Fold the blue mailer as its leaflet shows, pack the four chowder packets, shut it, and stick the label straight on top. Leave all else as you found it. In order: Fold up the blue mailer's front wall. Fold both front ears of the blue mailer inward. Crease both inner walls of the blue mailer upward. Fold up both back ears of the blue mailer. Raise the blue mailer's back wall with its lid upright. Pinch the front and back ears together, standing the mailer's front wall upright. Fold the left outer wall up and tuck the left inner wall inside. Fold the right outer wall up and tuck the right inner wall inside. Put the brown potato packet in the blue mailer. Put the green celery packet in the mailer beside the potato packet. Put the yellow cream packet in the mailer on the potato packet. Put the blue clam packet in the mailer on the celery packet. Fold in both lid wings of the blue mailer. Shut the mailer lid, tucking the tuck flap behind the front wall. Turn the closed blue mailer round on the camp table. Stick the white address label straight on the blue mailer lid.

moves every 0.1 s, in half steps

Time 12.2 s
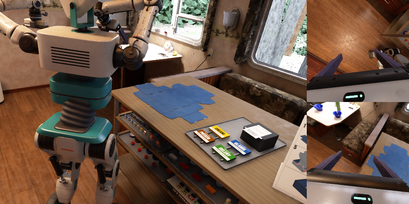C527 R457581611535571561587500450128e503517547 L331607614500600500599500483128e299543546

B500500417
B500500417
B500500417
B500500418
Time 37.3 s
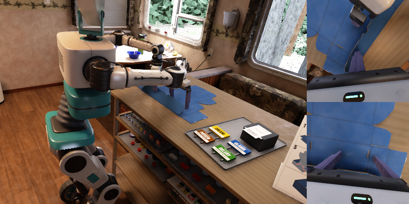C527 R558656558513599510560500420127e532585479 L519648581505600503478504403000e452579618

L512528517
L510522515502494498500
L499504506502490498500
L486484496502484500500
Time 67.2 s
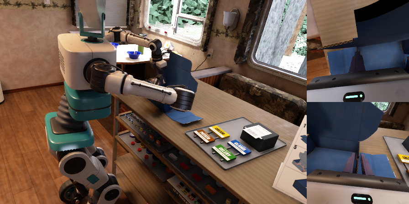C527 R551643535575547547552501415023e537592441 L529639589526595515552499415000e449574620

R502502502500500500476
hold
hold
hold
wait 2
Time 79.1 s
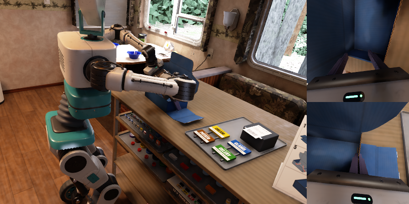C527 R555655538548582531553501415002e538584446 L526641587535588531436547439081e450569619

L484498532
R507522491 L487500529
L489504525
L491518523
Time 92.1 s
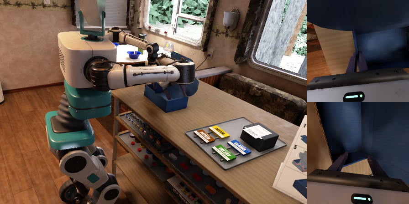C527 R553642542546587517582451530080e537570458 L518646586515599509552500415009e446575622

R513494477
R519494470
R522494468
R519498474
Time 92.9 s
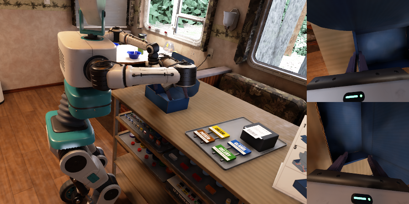C527 R555642539543588520583452529081e538571452 L519646584516598508552499415009e447575622

R512544479
R510544483
R508542487
R503542492
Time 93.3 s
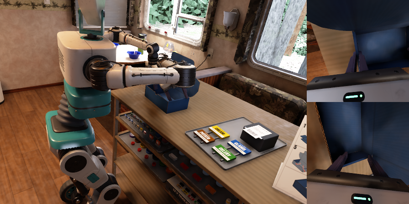C527 R555643539547586520581449528082e538572453 L519646584516598508552499415009e447575622

R500542496
R498540498
R496540500
hold
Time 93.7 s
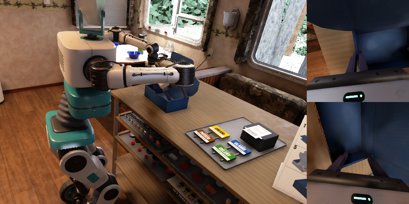C527 R554643541549585519580447529082e538572456 L518646585515598509553500415009e447575622

R496540496
hold
hold
R496518498
R494494501492502515500e497486510
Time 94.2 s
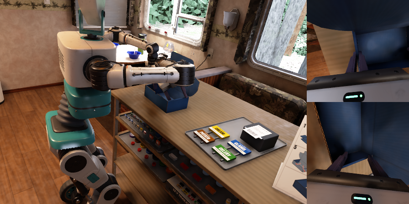C527 R554643541549585519580448529082e538572457 L518646585515598509553500415009e447575622

R490466501492510519500
R486438498494518521500
R483426486493520525500
R485430470493520529531 L500500498500500500521
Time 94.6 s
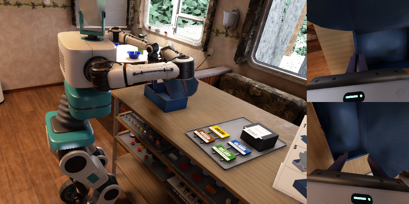C527 R551632540537592510590462521080e536566459 L518646586515599509552500415009e446575622

R495446459495522526500
R504464450500526520500 L500496500
R513486441505530513500e502494446 L496478498
R522502432507532507500 L492454495
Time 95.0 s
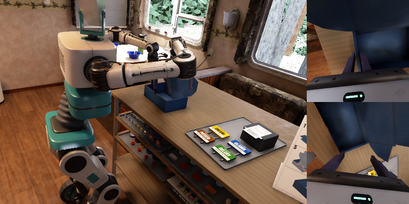C527 R552623529523597504597477503111e537563451 L518644585515598509552500415030e446574622

R526510430510534503500 L489436495500504500500
R526512430510536503500 L488428499500510502500
R526512430510536503500 L491440505499520506500
R524512430510534503500 L495456509499530508500
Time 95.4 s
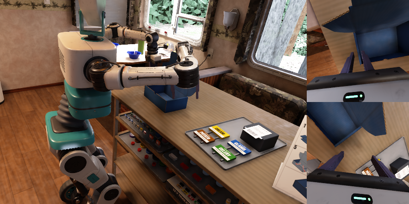C527 R557625514522597506595480475111e536566435 L515629585514599508545501411030e444568623

R524512430508534505500e487510434 L497464512499536508500
R526512430508534505500e483508438 L496466514499536508500
R526510432509534505500e481512437 L498466516499536508500
R524510432510534503500e479514439 L498464516499536508500
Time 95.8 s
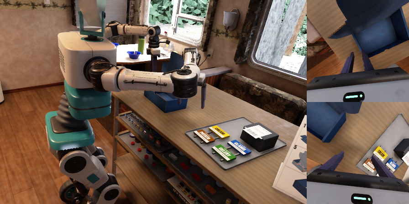C527 R563628498520598507585486450111e532569420 L515622588510599503518502402030e443566623

R526510430508534503500 L496464514499534508500
R526512430508534505500 L496466514499534508500
R526510430510534503500 L500466516499536508500
R524510430510534503500 L502466516499536508500
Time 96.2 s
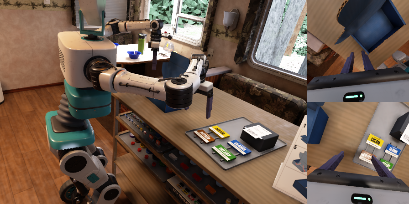C527 R568630483520598509569493428111e526572408 L514614591504600500491501400030e445563621

R524510434510534503500 L504468519499536506500
R523510440508532503500 L506470519500536504510
R520508452506524503500 L510474517498534498500
R514504467504516502500 L514478516497534492500
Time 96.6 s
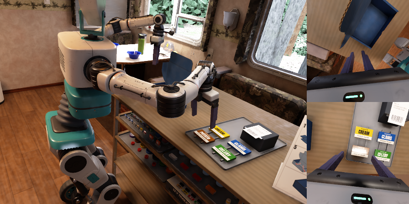C527 R573632470520597511551499414111e520575399 L516607595502600498465499406030e446561620

R506502485 L516480516495534487500e489494505
L520480516495532487500
L522480517495532487500
L522482517493534487500
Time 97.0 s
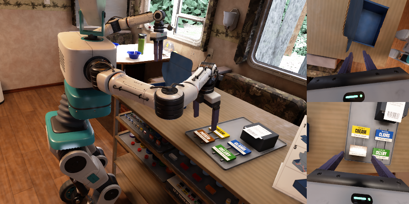C527 R574632468520597511548500413111e520575398 L520602599510599493442500418040e445561621

L522482517493534487500
L524482515495534487500
L523482513495532489500
L521484512495530489500
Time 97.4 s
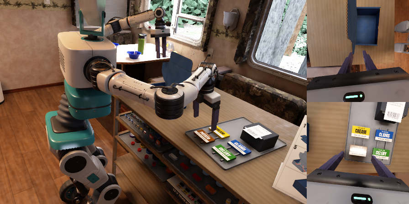C527 R574632468520597511549500413111e520575398 L525598602516598485423502436040e446562620

L515488512497524492500
L509492507499516494500
L506496503
hold
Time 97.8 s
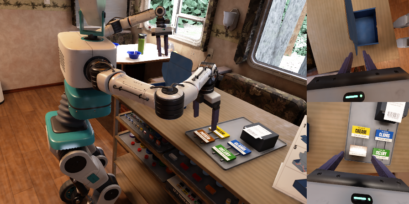C527 R574632468520597511549500413111e520575398 L527596604518597481416505446040e447562620

hold
hold
R506518503
R509538505e504502504
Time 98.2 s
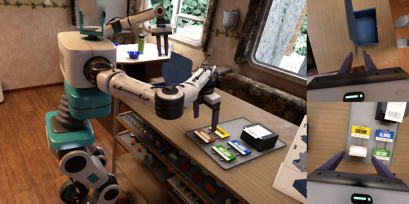C527 R574635469520597511549500413111e520576398 L527596604518597481416505446040e447562620

R513554506e505504507
R517558506
R513556506 L500500500
R509546505
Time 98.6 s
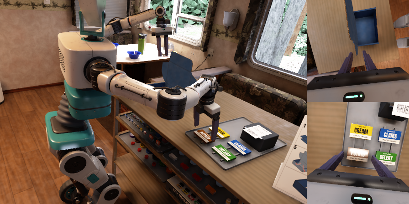C527 R578647470519598511549500413111e522578400 L527596604518597481416505446040e447562620

R508538503
R506532505
R504518502
hold
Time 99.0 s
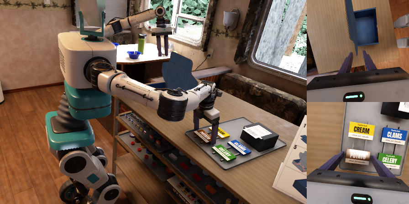C527 R579653470520597511549500413111e523579402 L527596604518597481416505446040e447562620

hold
R500500500500500500497
hold
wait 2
R500500500500500500497
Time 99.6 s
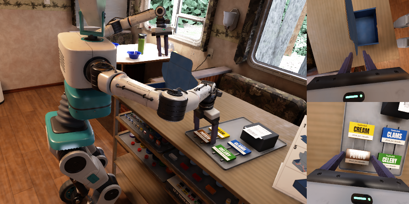C527 R579653470520597511549500413108e523579402 L527596604518597481416505446040e447562620

hold
R500500500500500500497
hold
R500498500500500500497
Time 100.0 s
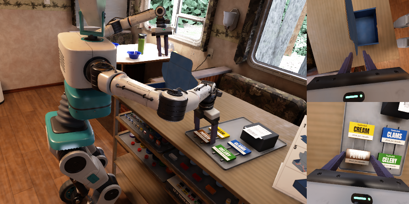C527 R579653470520597511549500413103e523579402 L527596604518597481416505446040e447562620

hold
R500500500500500500497
hold
R500500500500500500497
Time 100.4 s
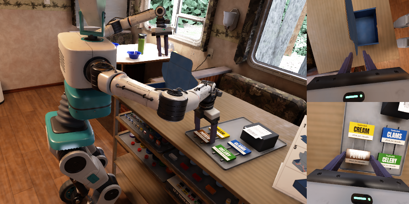C527 R579653470520597511549500413097e523579402 L527596604518597481416505446040e447562620

hold
R500500500500500500497
hold
R500500500500500500497
hold
R500500500500500500497
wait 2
R500478500
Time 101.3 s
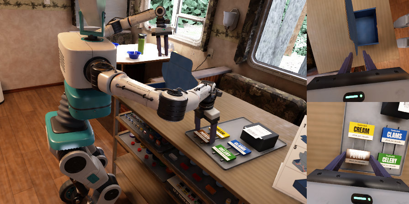C527 R579653470520597511549500413093e523579402 L527596604518597481416505446040e447562620

R500452500
R498430500
R496420502
R490416513
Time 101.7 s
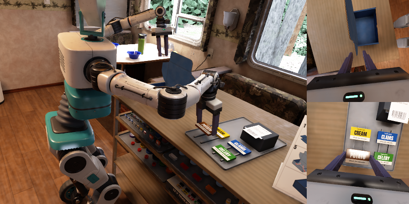C527 R578639470520597511549500413093e522576401 L527596604518597481416505446040e447562620

R482422532e512470519
R475452562e522472535
R468486587
R467502597
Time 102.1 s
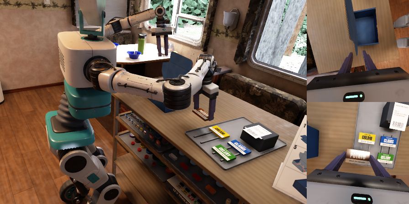C527 R573628483520597511549500413093e527571409 L527596604518597481416505446040e447562620

R467502599
R465502599
R465502599502498500500e526486575
R465502597
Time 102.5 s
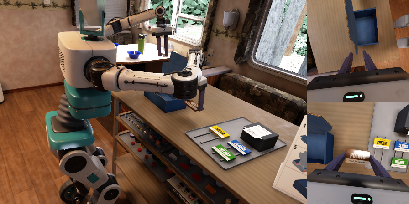C527 R565629505519597511549500413093e534569425 L527596604518597481416505446040e447562620

R465500597
R465500599500498500500
R465502599
R463504596e502490587
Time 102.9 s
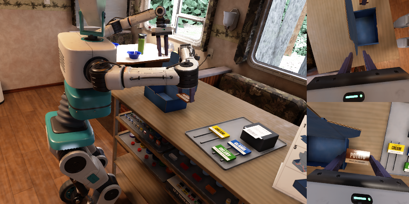C527 R558629526519598510550499413093e537568445 L527596604518597481416505446040e447562620

R459504594
R457502594
R453504593502498500500
R451506591
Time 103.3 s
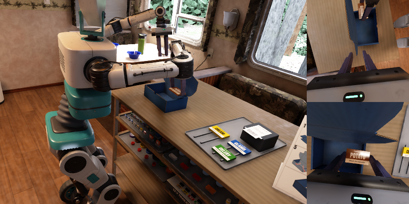C527 R548630547519598511550500413093e536567465 L527596604518597481416505446040e447562620

R450508589502498498500e474498586
R450508585e468496583
R453506577e467502577
R463504560e471504559
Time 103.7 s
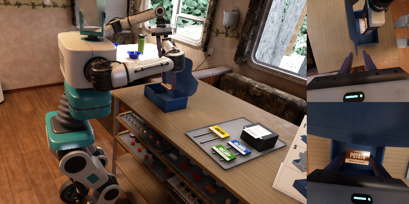C527 R537631566519597511551500414093e529567484 L527596604518597481416505446040e447562620

R475504541e479502540
R488502521
hold
hold
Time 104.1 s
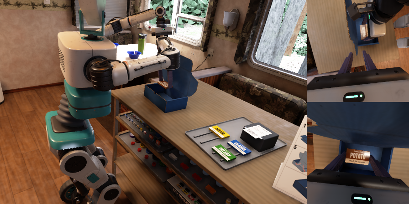C527 R534632572520597511551500414093e526567489 L527596604518597481416505446040e447562620

hold
R509518507500498500500
R519538512
R515560510
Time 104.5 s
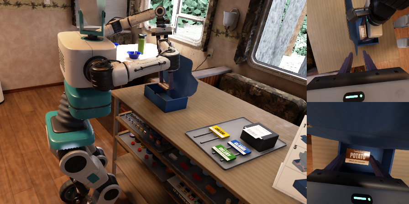C527 R536636573519597512552500414093e526570490 L527596604518597481416505446040e447562620

R508572505
R502568502
R500554500
R500542498
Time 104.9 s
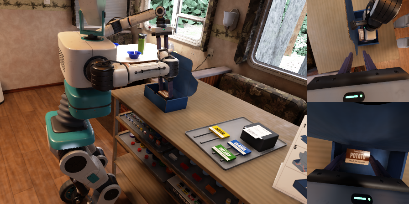C527 R537650574519597512552500414093e526578491 L527596604518597481416505446040e447562620

R500532500500500500512
R500518500e498502502
Le500494500
Re500496500
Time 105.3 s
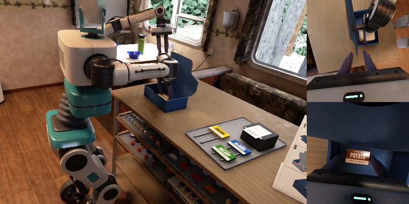C527 R537655574519597512552500414105e526580491 L527596604518597481416505446040e446561620

hold
hold
hold
hold
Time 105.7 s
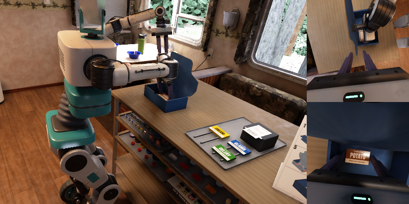C527 R537655574519597512552500414105e526579491 L527596604518597481416505446040e446560620

R498476500
R496450498
R493426493
R487412488
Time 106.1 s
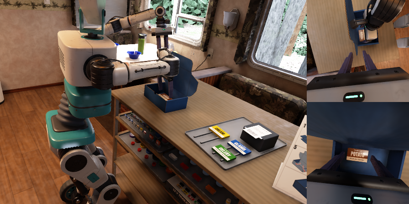C527 R536645573519597512552500414105e526575490 L527596604518597481416505446040e446561620

R485412476e509450477
R489424458500500500505e517454460
R508454432e529474439
R532486413498502502500e535492417
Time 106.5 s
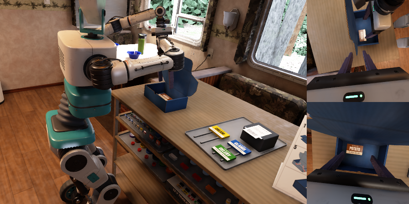C527 R535629564520597512552500414105e530566481 L527596604518597481416505446040e446560620

R543504406e532496409
R543506406e527500406
R541504406
R541502406
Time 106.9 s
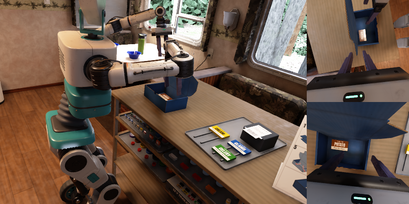C527 R544630543519597512551500414110e537566460 L527596604518597481416505446040e446561620

R543504406
R543504406
R543504408e496504409
R541502408500502500500e490502412
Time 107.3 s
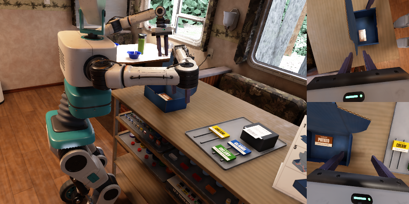C527 R553630522519597512551500414110e537568439 L527596604518597481416505446040e446560620

R541502406e484506412
R543504406
R543502408
R541502408
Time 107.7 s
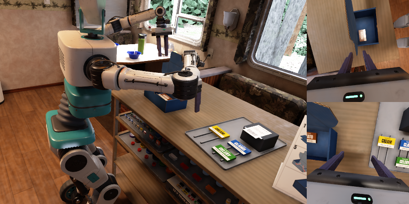C527 R562631502519597512551501414110e533570420 L527596604518597481416505446040e446561620

R541504406
R543504406
R543502406498502500500e468504446
R543502408e466502448
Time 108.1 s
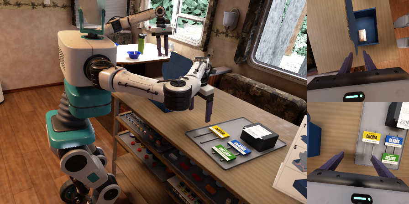C527 R571632481519597512550500413110e525573406 L527596604518597481416505446040e446561620

R543502408e467506454
R543502406e468510458
R541502406e470508464
R541504408e471504469
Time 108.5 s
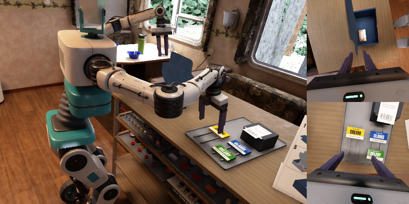C527 R580632460519597511550500413110e518574396 L527596604518597481416505446040e446560620

R540502412
R537502418
R529502435
R521500456
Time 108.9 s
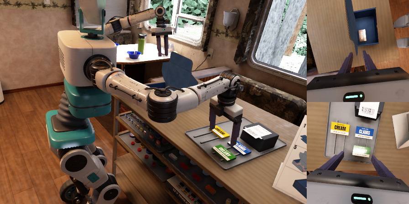C527 R588632442519597512550500413110e514575392 L527596604518597481416505446040e446560620

R510500479
hold
hold
R500500500500502500500
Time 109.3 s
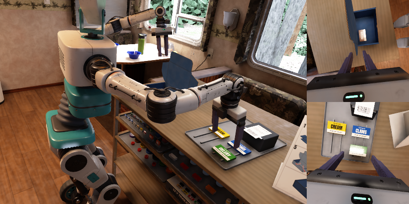C527 R590632440519597511550500413110e514575392 L527596604518597481416505446040e446560620

hold
R500502502
R506518503
R509538505
